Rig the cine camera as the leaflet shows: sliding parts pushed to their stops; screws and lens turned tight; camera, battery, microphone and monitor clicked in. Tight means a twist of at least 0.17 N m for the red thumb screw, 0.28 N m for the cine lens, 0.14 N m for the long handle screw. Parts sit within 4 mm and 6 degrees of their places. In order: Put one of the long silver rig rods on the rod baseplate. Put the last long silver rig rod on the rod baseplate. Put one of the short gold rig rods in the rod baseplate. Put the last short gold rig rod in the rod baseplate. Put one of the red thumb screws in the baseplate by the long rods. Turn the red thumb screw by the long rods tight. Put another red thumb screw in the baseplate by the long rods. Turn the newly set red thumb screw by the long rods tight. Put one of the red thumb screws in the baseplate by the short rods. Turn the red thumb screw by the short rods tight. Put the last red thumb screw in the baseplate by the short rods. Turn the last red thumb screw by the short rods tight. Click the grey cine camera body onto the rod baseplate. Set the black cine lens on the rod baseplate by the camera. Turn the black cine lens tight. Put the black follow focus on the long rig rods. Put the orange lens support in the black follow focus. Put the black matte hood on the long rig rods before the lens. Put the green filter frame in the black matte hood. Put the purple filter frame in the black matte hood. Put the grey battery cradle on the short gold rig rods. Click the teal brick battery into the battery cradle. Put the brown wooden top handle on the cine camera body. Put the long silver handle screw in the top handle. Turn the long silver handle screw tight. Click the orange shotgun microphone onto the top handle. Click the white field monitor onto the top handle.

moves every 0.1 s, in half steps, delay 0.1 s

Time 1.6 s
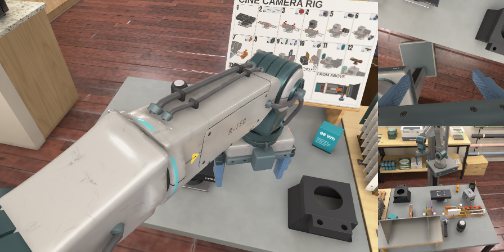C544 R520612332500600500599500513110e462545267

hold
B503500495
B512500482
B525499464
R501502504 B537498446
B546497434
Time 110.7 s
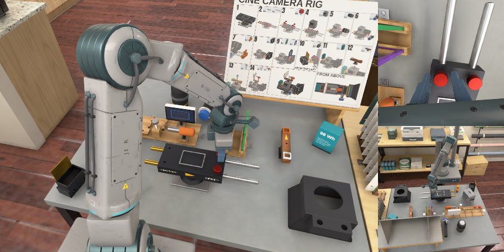C544 R515671395500600500521500402035e463555352

R500500500502374499500e521494482
R500500500500374500500
R500500500500374500500
R500498500500374500500
R502500499502374499500
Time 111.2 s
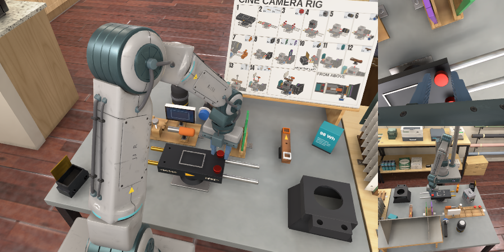C544 R516671394500600501597500474035e469553347

R500500500500374497500
R500500500499374498500
R500498500499374498500
R500500500500374500500
R500500500500374500500
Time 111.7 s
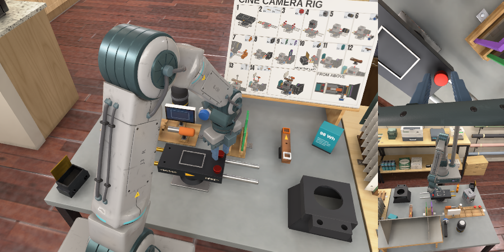C544 R516671395500600500567499574035e475553343

R500500500500376500500
R500500500500376500500
R500500500502374499500
R500500500502376499500
R500500500500396500500
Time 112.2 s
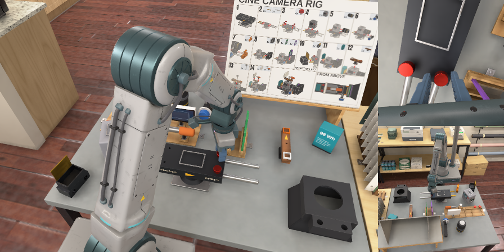C544 R515671395500600501465499594035e480552340

R500500500500422500466
R500500500500456500500e500500500
R500500500500482500500
hold
R500500500500504500500
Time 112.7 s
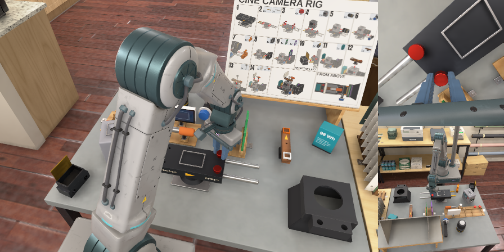C544 R516672395500600500433500574024e481553339

R500500500500528500500
R500500500500556500500
R500500500500588500500
R500500500500612500500
R500500500500624500500
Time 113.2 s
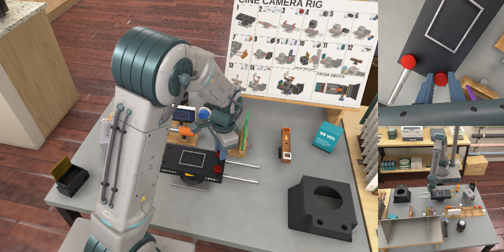C544 R516672395500600500483500599024e478553341

R500500500501626502500
R500500500501626502500
R500500500501626502500
R500500500500626500500
R500500500500626500500
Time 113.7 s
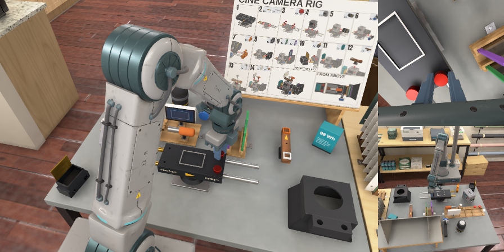C544 R516672395500600501580499560024e474553344

R499500498501626502500
R499500498501626502500e474504519
R499500498500626503500
R499500498498626501500
R499500498500626503500
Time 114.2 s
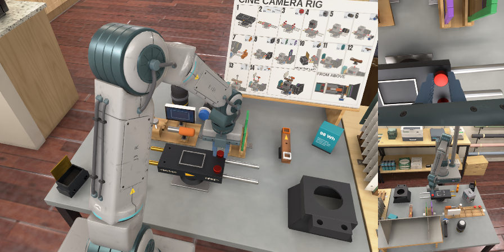C544 R516671395501600501590500457024e468554348

R499500498500626503500
R499502498500626503500
R499502498500626503500
R499502498500626503500
R499502498500626503500e467514529
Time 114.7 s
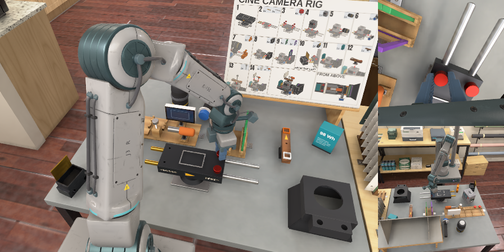C544 R516671395500600501503501400024e462555353

R499502498498626501500
R499502498498628501500
R499502498498628501500
R499502498498626501500
R499502498498626501500
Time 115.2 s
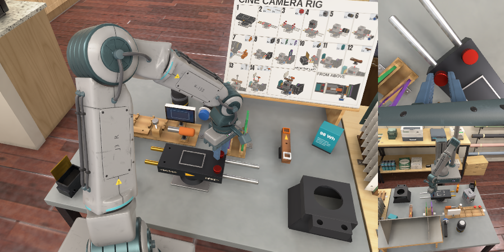C544 R516671395500600501412501453024e453560361

R499502498498622501500
R499502498498604501500
R499502498498578501500
R499502498498544501500e484518521
R499502498498518501500
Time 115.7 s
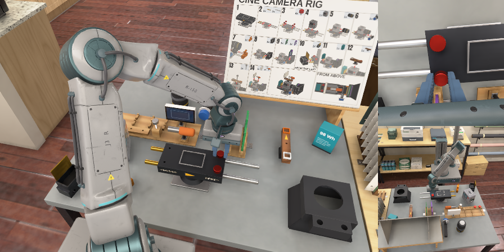C544 R516671395501600501404501529024e446565367

hold
hold
R499502498498498501510
hold
R500502500500496500500
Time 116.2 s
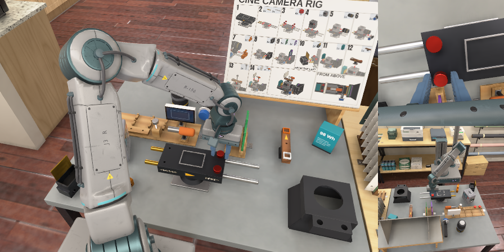C544 R515672395501600500405500530034e445566368

R502500499500474500500
R502500499500444500500
R502498499500412500500
R500500500501388502500
R500498500500376500500
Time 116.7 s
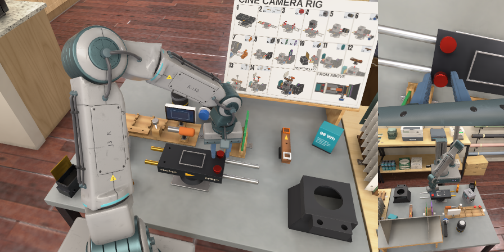C544 R515672395500600501403500476034e451561363

R500498500502374499500
R498498501502374499500
R500500500500374500500
R503500500500374500500
R501500502500374500500
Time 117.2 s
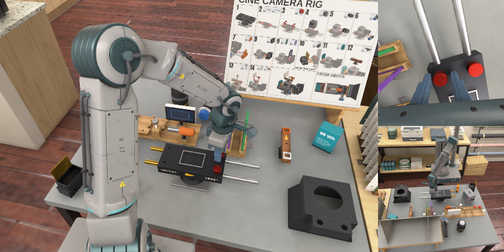C544 R516672395500600501478501403034e461556355

R500498500502374499500e524490479
R500498500502374499500
R499500498500374500500
R500500500499374498500
R500500500499374498500
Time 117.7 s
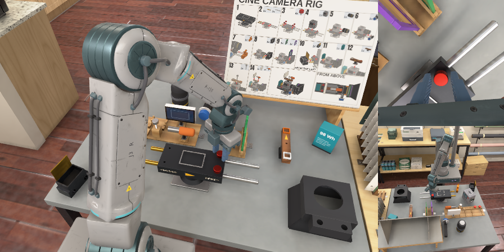C544 R516672394500600501577500436034e467554349

R500498500500374500500
R500498500500374500500
R502500499500374500500
R500500500502374499500
R500500500502374499500
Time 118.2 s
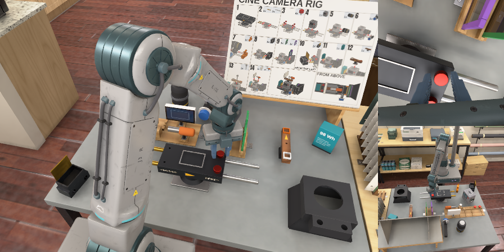C544 R515672395500600501592500539034e473553345

R500500500500374500500
R500500500499376498500
R501500502499376498500
R500498500502374499500
R500500500500374500500e514500488
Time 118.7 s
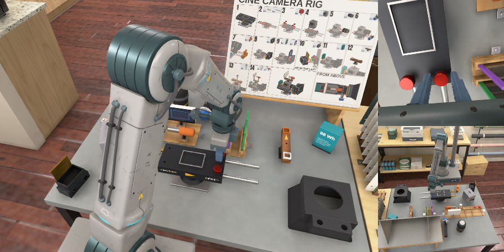C544 R516672395500600500508500600034e478552341

R500500500500378500500
R498500501500396500500
R500500500500420500467
R502500499500454500500
R500500500
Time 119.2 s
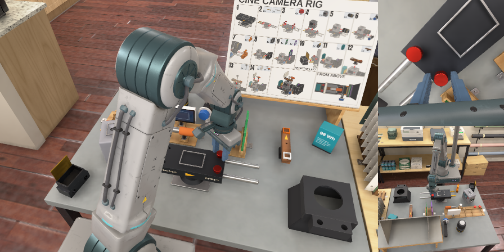C544 R516672394500600500434500575034e481553339

hold
hold
hold
hold
hold
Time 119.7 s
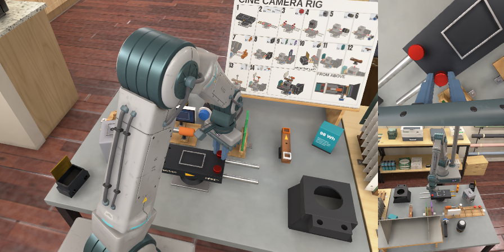C544 R515672395500600501433500575024e481553339

R500500500500504500500
R500500500500526500500
R500500500500556500500
R500500500500588500500
R500500500500612500500
R500500500500624500500
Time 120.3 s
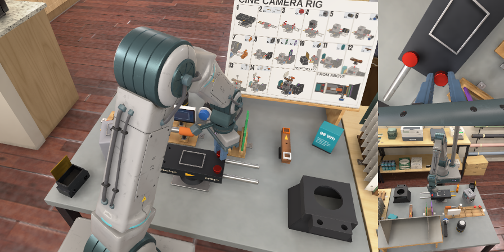C544 R515672395500600500472500596024e479553341

R500500500501626502500
R500500500501626502500
R500500500501626502500
R500500500500626500500e476502518
R500500500500626500500
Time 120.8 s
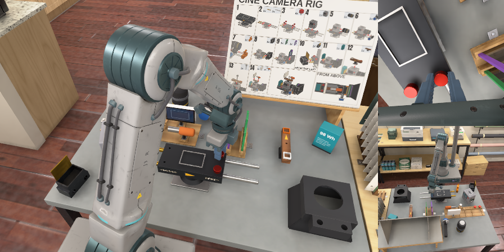C544 R515672395500600501573499569024e474553344

R499502498500626500500
R499502498501626502500
R499502498501626502500
R499502498500626503500
R499502498500626503500e473508523
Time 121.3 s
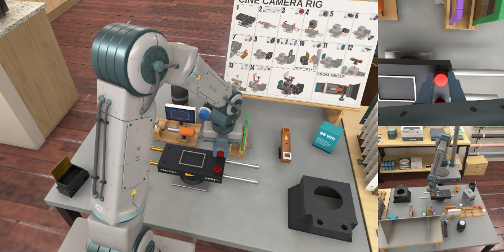C544 R516672395501600501594500467024e469553348

R499502498500626503500
R499502498500626503500
R499502498500626503500
R499502498500626503500
R499502498500626503500
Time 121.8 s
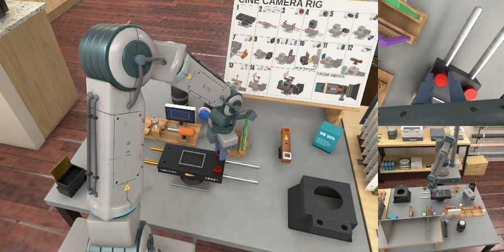C544 R516672395501600501513501401024e462556353

R499502498500626503500
R499502498498626501500
R499504498498626501500e460522537
R499504498498626501500
R499504498498626501500
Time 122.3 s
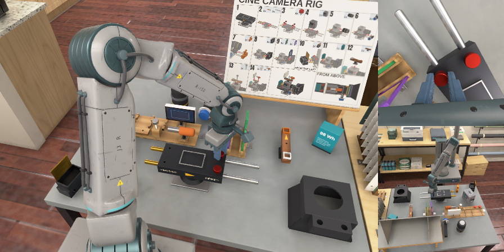C544 R516671395500600501418501443024e453560361

R499504498498624501500
R499504498498606501500
R499504498498580501500
R499504498498544501500
hold
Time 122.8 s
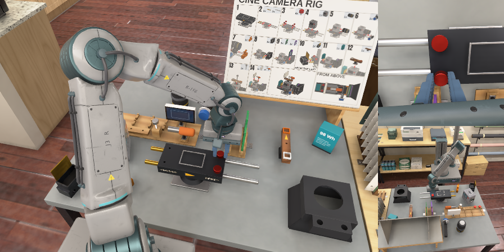C544 R516671395501600501404501528024e446565367

hold
hold
R499504498498500501511
hold
hold
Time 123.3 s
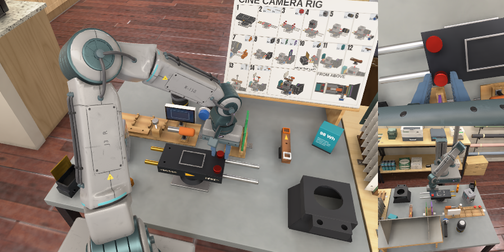C544 R515672395501600501405500531035e445566368

hold
R502500499500484500500
R502500499500460500500
R502500499500428500500
R500498500500398500500
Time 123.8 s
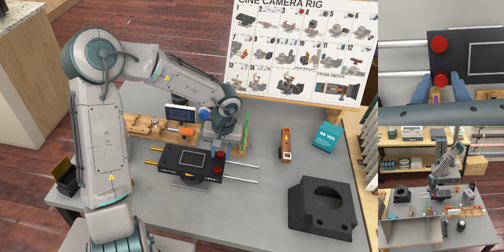C544 R515672394500600501400500506035e448564366

R500498500500380500500
R500498500500374500500e535476467
R500500500500374500500
R500500503502374499500
R500498500501374502500
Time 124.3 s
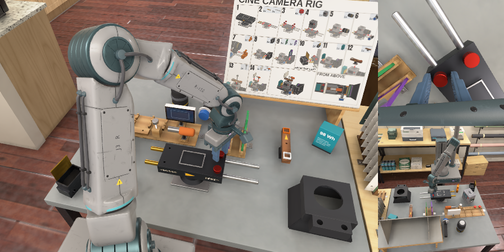C544 R515672395501600500447501415035e457558357

R500498500500374500500
R500498500500374500500
R498500501502374499500
R500500500500374500500
R502500499500374500500
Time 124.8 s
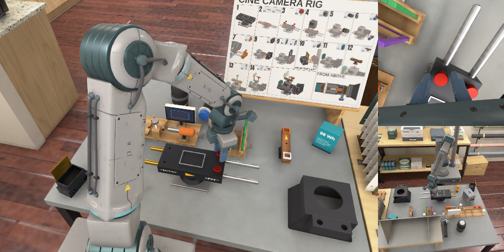C544 R515672395500600501552501414035e466554351

R500500500500374500500
R500500500502374499500
R500498500502374499500
R500498500499374498500e515496487
R500500500499374498500
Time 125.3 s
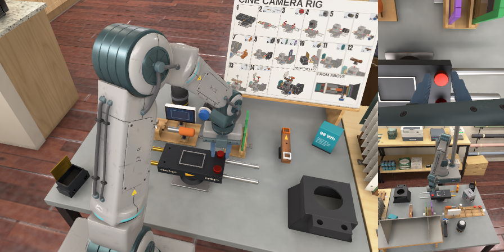C544 R516672394500600501600500507035e472553346

R500500500500374500500
R502500499500376500500
R502498499502376499500
R498500501502374499500
R500500500500374500500
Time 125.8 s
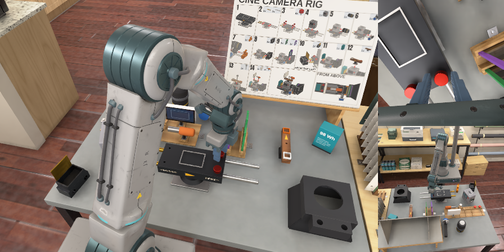C544 R515672394500600501540499592035e477553342

R500500500499374498500
R501500502499374498500
R500500500500386500500
R500500500500406500500
R500500500500438500466
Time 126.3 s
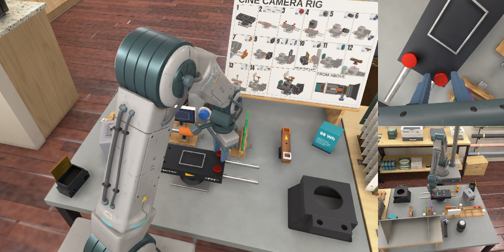C544 R516672394500600500444500583035e481553339

R500500500500470500500
R500500500
hold
R500500500500516500500
R500500500500540500500
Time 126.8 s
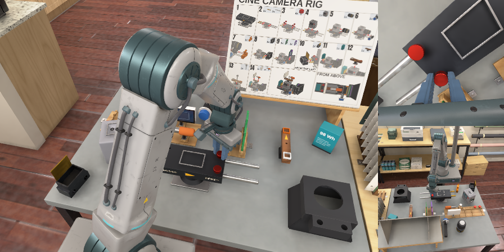C544 R515672395500600500436500576024e482553339

R500500500501572502500e482498510
R500500500501602502500
R500500500501620502500
R500500500500626500500
R500500500500626500500
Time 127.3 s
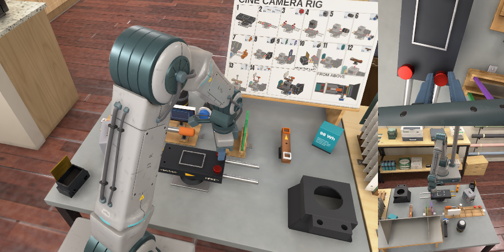C544 R515672395500600500516500599024e477553342

R500500500500626500500
R500500500500626500500
R500500500501626502500
R499500498501626502500
R499500498501626502500
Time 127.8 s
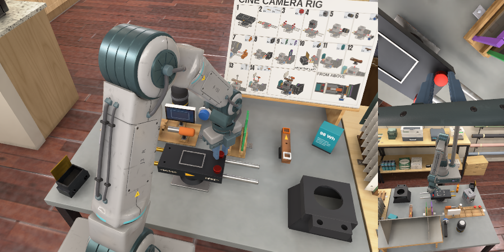C544 R516672395500600501595500531024e473553345

R499500498498626501500
R499502498498626501500e474506522
R499502498500626503500
R499502498500626503500
R499502498500626503500
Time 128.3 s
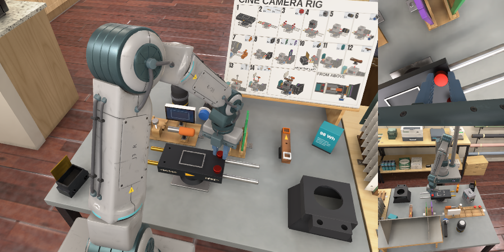C544 R516672395501600501571500430024e467554350

R499502498500626503500
R499502498500626503500e470510526
R499502498501626502500
R499502498500626500500
R499502498498626501500
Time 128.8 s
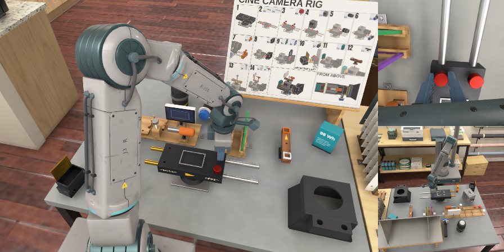C544 R516672395500600501471501404024e459557356

R499502498498626501500
R499504498498628501500
R499504498500616500500
R499502498500596500500
R500502497500566500500e477518522
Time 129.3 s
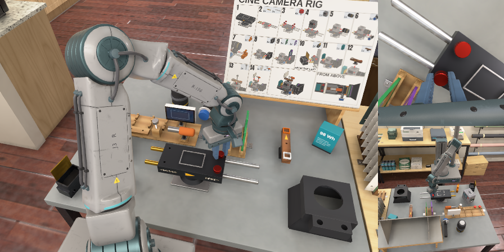C544 R516672395501600501404501473024e451561362

R500502497498532501500
hold
hold
R499502498500530500500
R499502498500552500500
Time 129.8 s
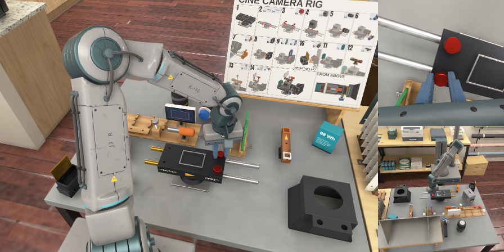C544 R516672395501600501400501492024e449563364

R500502500498544501500
hold
R500502500
hold
hold
R500502500500502500510
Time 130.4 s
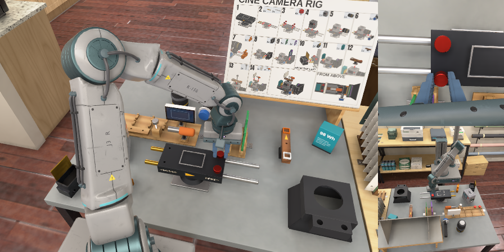C544 R516672395500600500401500511024e447564366

R500502500500500500500
hold
hold
R500498500
hold
hold
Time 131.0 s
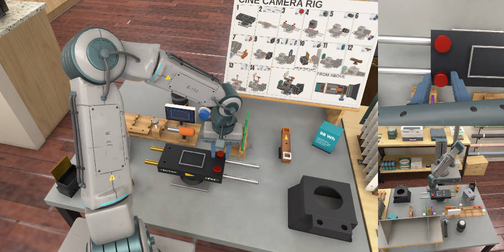C544 R515672395500600500401500511034e447564366

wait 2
R500486500
R496472501500496500500
R485458507502486499500
R472454516502472499500
R453458528500456500500
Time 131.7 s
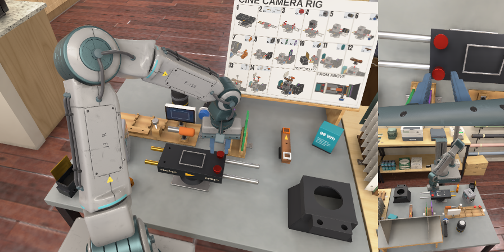C544 R513665396501600501400501501034e445560361

R438466535498440501500
R426476543500430500500
R423482545500426500500
R423490545500424500500
R423494545500424500500
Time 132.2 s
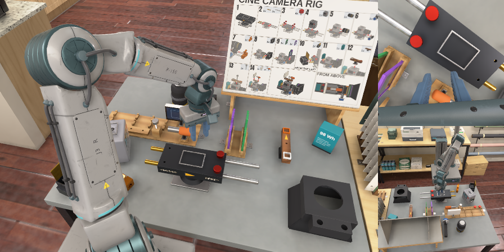C544 R495658406501600501416501446034e441556351

R423496545500424500500
R423498545500424500500
R424502544500424500500e486502502
R426502545500424500500
R426504543500424500500
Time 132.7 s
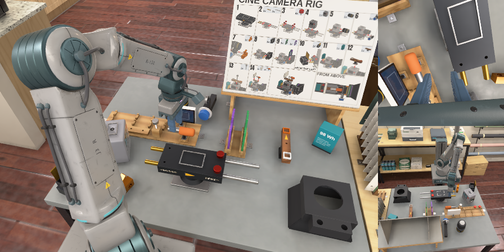C544 R475658418501600501468501405034e438555350

R426506543500424500500
R426510543500424500500
R424510544500424500500
R427512544501424502500
R429514543501424502500
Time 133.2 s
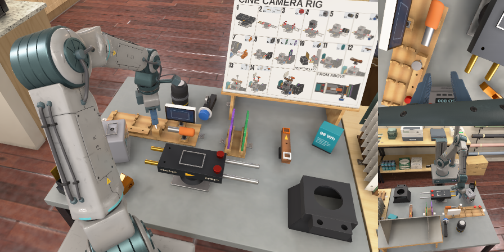C544 R456661428501600501534500406034e436558354

R429516543500424500500
R426518543500422500500
R427522541500424500500
R430524541500424500500
R430528541500424500500e480532535
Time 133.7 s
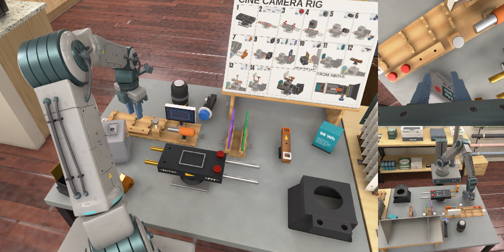C544 R438666439501600501585500448034e433564362

R430534541500424500500
R433542539500426500500
R439546536501428502500
R451550529501436502500
R463550521500448500500
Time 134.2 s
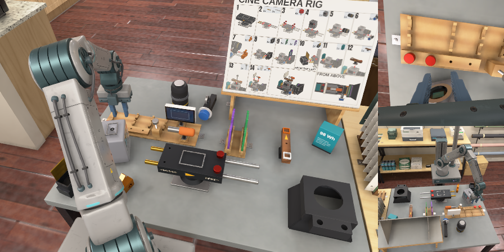C544 R422676448500600501600500509034e429573372

R478542514500462500500
R488530508501476502500
R495516504501488502500
hold
R500502500
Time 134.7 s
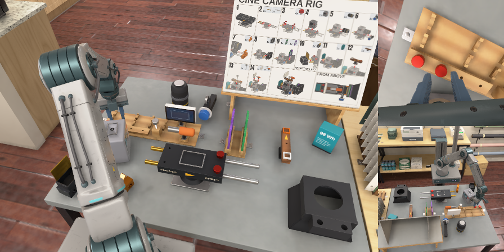C544 R419683450500600501596500528034e429577376

hold
hold
hold
R500508500
R500516500
R500526500
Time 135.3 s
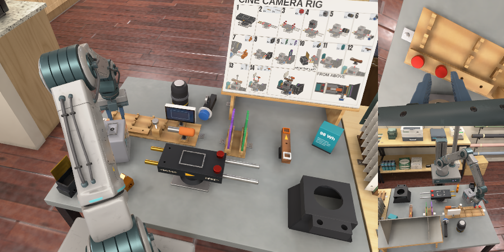C544 R419685450500600501596500528034e429578376

R500530500
R500528500
R500522500
hold
hold
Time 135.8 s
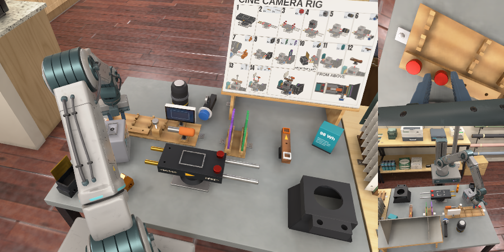C544 R419691450500600501596500528034e428581378

hold
R500500500500500500467
hold
hold
R502500499
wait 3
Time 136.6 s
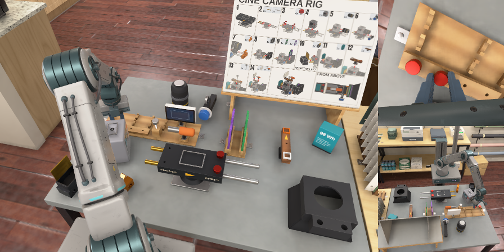C544 R419691450500600501596500528024e428581378

hold
R500486500
R501472502500498500500
R507454505502492499500
R516444507499482498500
R531434502499464498500
R548430491500448500500
